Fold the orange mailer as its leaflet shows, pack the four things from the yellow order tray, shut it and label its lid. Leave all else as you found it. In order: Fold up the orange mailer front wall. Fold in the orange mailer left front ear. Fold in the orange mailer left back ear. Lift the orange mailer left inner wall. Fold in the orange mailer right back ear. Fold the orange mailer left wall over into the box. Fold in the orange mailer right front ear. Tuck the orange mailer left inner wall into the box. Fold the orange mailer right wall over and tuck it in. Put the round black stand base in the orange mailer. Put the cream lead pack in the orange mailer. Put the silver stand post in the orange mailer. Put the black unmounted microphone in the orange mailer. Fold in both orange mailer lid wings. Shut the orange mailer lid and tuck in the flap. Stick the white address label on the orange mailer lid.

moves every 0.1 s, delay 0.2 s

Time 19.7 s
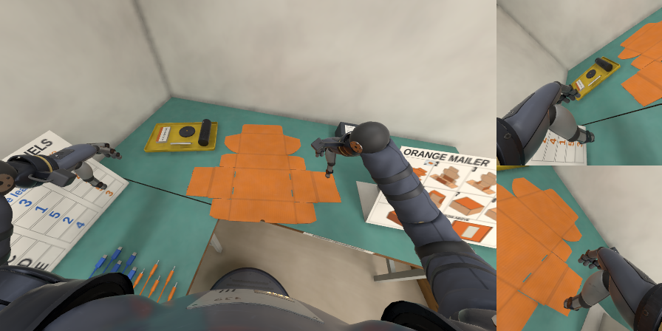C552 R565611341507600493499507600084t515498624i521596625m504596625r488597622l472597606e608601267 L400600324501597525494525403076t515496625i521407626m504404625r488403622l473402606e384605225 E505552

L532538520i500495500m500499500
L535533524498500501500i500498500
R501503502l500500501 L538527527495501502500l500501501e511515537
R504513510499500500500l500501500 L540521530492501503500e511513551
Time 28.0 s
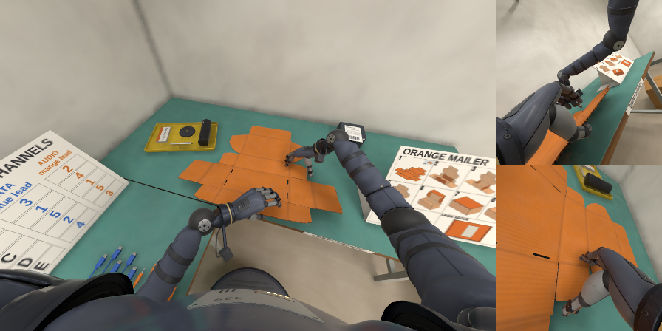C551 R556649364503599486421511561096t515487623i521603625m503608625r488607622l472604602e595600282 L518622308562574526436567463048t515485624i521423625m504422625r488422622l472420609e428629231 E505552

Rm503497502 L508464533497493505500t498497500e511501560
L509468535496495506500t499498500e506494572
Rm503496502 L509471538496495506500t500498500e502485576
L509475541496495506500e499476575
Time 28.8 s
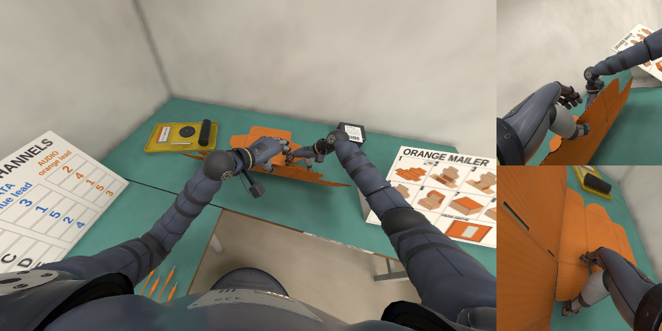C551 R556649364503599486422511561096t515487623i521604625m504607625r488607622l472604602e595600282 L525596336545585528435553445047t514483624i521422625m504422625r488421622l472419609e433620282 E505552

L489523461505504493500
L488531457505505492500t499500500
L489535459505506493500
L491539464504508494500
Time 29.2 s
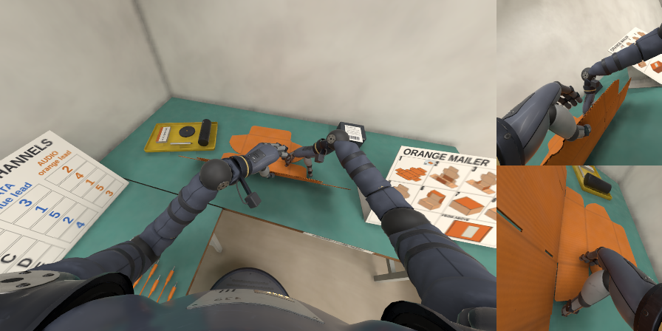C551 R556649364503599486422511561096t515487623i521604625m504607625r488607622l472604602e595600282 L522603325553579530438560450050t515486625i521421625m504421625r488420622l472418609e421625264 E505552

Rm502495501 L493543468502511496500
L494546473501513498500
R499505497 L495547479500514498500
R497492494498497499500 L497545485500513499500t501500500
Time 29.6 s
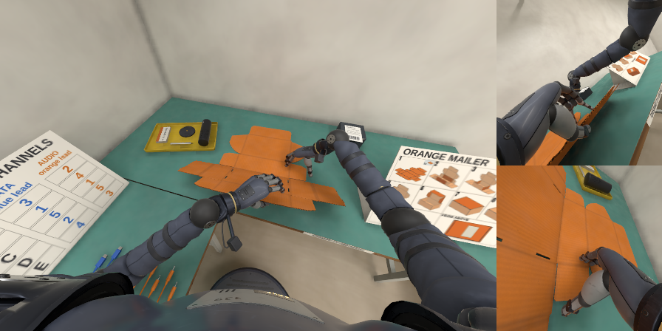C551 R556649364503599486422511561096t515487623i521604625m505607625r488607622l472604602e595600282 L519621309562574527436567463050t514486625i521421625m504421625r488420622l472418609e402620253 E505552

R495478492 L498542490499512499500
R489473488501495500500m499501500 L491535495501508501500t501497500i500501500r500502500l500501500
R476483477504490502500m498503499 L478523501506500504500t501493499i500503500m500501500
R466494467506487504500 L471513502508495506500t500498500i500501500m500500501r500505500l500505500
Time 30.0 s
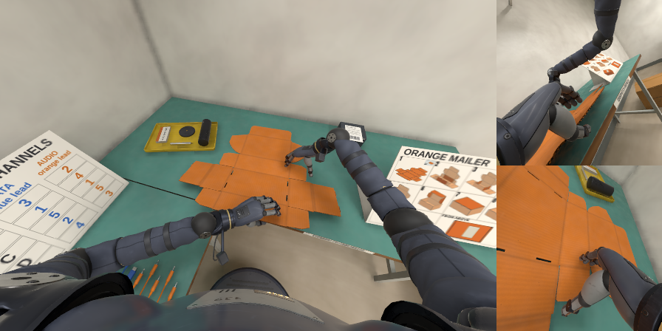C552 R554643361504599486420512558096t515487623i521604625m506603626r488607622l472604602e597599281 L517640302567572515432569475050t515486625i521421625m504421625r488420622l472418609e392608268 E505552

R464498464507487504500m499502499 L470510501509493507500t500492499i500505500m500503500r500502500l500502500
R466504467507487504500 L470510503510493507500t500501500i500501500m500501500r500502500l500502500
R472515473506489503500 L470511504510493507500t500496500i500503500m500501500
R480520481504492502500 L476509504508495505500t500503500i500499500m500502500
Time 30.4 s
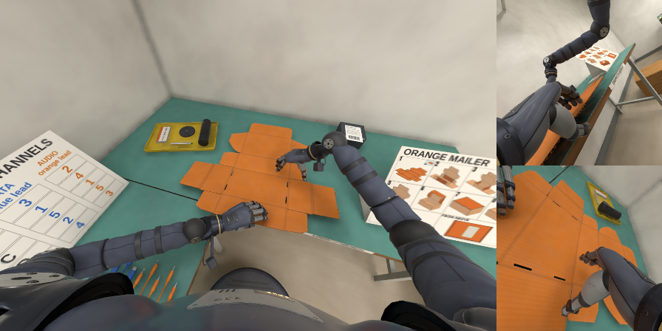C551 R540640348501600496410503543096t515487623i521604625m504606625r488607622l472604602e599605273 L505646303559575529428565478041t515479624i521424625m504422625r488424622l472422609e386607255 E505552

R490517491 L488505502i501500500
R498513498 L497501501501499501500i500499500
R501512501
R501512500
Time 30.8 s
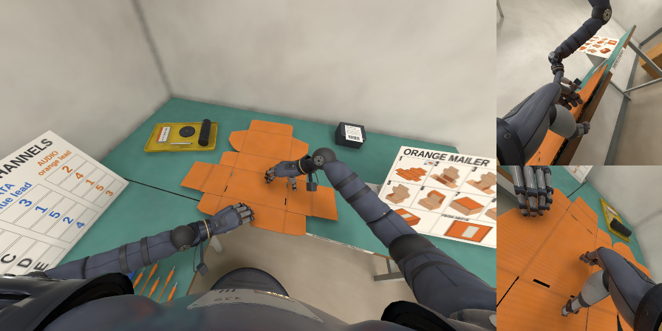C551 R533647341499600501406499534096t515487623i521604625m504606625r488607622l472604602e598609269 L496649305553575539425563480042t515481624i521425625m504424625r488424622l472422609e384606249 E505552

R500512500
R500510500
R500508499
Lt499499501
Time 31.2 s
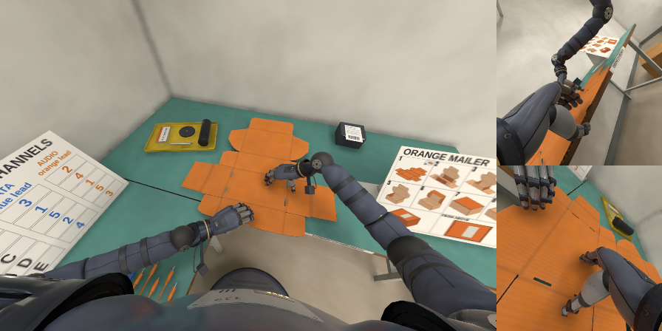C551 R533651342498600502406498534096t516487623i521604625m504606625r488607622l472604602e597610268 L496649305552576540425563479044t516483624i521424625m504424625r488424622l472422609e384606248 E505552

Rt499502500m500501501
Lt499498500
Rt499503501m499502502
Rt500503501 Lt499497500
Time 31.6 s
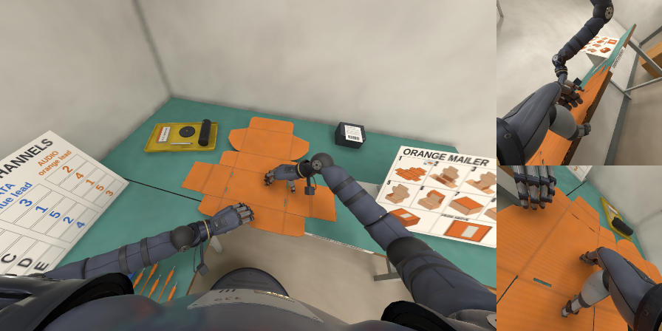C551 R533652342498600502406497534096t515486622i521604625m504605624r488607622l472604602e597610268 L496649305552575540425563479044t516484625i521424625m504424625r488424622l472422609e384606248 E505552

hold
Lt498497500
Rm500502500 Lt499496499
Rm500503500
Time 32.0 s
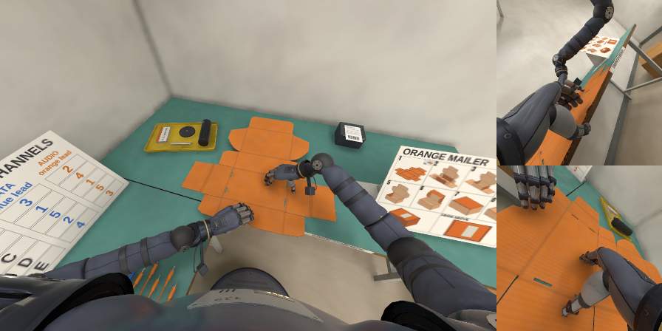C551 R533651342497600503406496534096t515487622i521604625m504606626r488607622l472604602e597610268 L496649305552575540425563479044t515483625i521424625m504424625r488424622l472422609e384606249 E505552

Rt500504500 Lt499496499
Rt500504501
Rt500505501
Rt500506502
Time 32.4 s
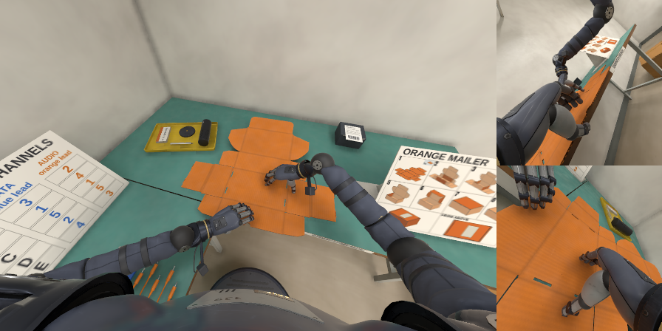C551 R533651342497600502406497534096t515487622i521604625m504606625r488607622l472604602e597610268 L496649305552575540425563479042t515482624i521424625m504424625r488424622l472422609e384606249 E505552

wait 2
Rt500505501
Rm499503501 Lt499498500i500501500m500501500r500501500l500501500
L503497505497499502500t500497500i500502500r500506500l500506500
L507491511493497505500t500491499i500505500m500502500
Rm499502500 L508486514489496507500t500483497i500508499m500503499e519519491
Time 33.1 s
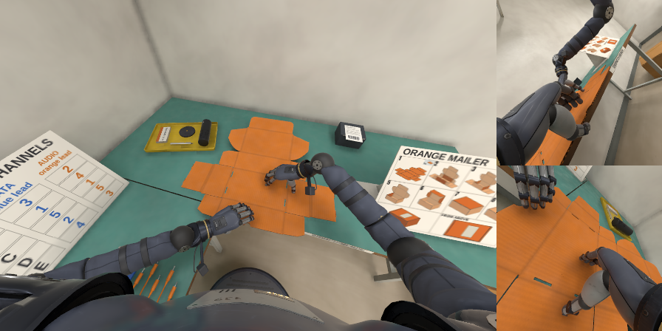C551 R533651342498600502406497534096t515489623i521604625m504607626r488607622l472604602e597610268 L496649305552576539425562479042t515482624i521425625m504425625r488425622l472422609e385607248 E505552

Rt501502500 L506483514487495509500t500479496i500508498m500504499e523520494
Rm501500500 L505483514487495510500t499482497i500505499e523518503
L504484516487495510500t497504501i500494501m500499501r500496500l500497500
Rm502499500 L504484519488494511500t496509502
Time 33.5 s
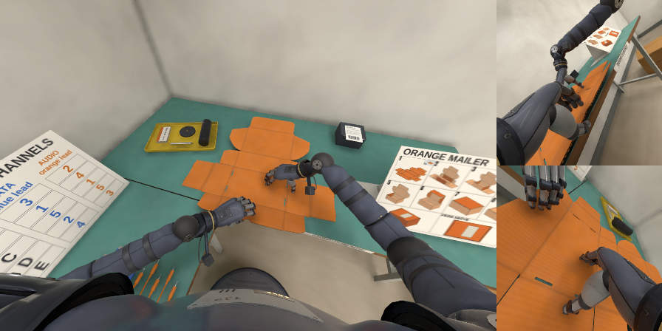C551 R533651342498600502406497534096t515490623i521604625m502608625r488607622l472604602e597610268 L498644309540587529420549464028t518474623i521433624m504428624r488430622l472428609e393615246 E505552

Rt502503501 L505484522488494512500t496509502
Rm503498500 L505485527489493512500t496503500
Rm503497501 L505486531491492513500
L506491536492494513500t497497499
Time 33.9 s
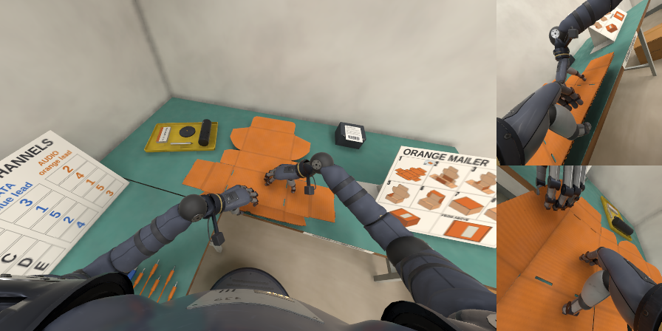C551 R533651342499600502406498534096t516490623i521604625m503609625r488607622l472604602e597610268 L499638316524596515418528450043t516484625i521427625m504427625r488426622l472425609e405620259 E505552

Rm502496502 L508496540492496512500t497495500
L509505542493498510500t496494500
Rm502495501 L509513540495499507500t496494499i500499500m500499500r500499500l500498500
Rm502494501 L505504529497500505500t496494499
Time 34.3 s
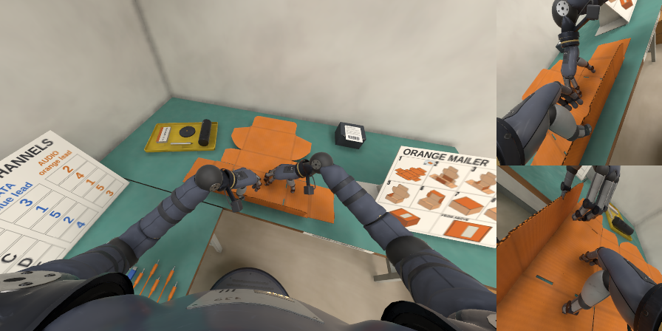C551 R533651342499600502406498534096t516491623i521604625m504609625r488607622l472604602e597610268 L502635331506600504419507442044t516485625i521427625m504427625r488426622l472425609e419618278 E505552

L500485513t496495499i500499500m500498500r500499500
Rt500502500m501493501 L498470504t495497499i500498500m500498500r500498500l500498500
L497466500
L485474495502500497500t498497499i500499500
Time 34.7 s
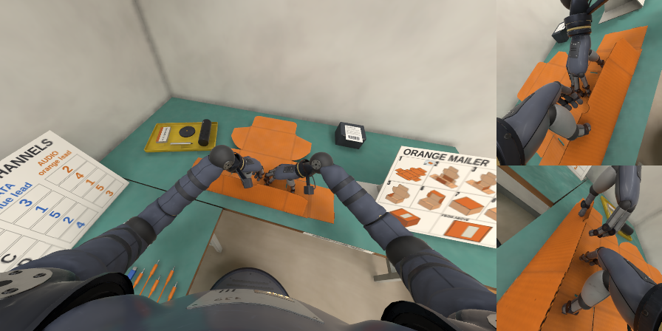C551 R532651342498600502406498534096t516490623i521604625m504608625r488607622l472604602e597610268 L503632340500600500419500441042t514482625i521426625m504425625r488425622l472423609e423615286 E505552

Rt500503501m501493501 L467489487505501494500t502501500
Rm501493502 L455498481506501491500t503502501e451506457
Rt499503501m500493502 L451499480506501490500t503503501e448501449
Rm500493502 L452500480506501490500e446493446
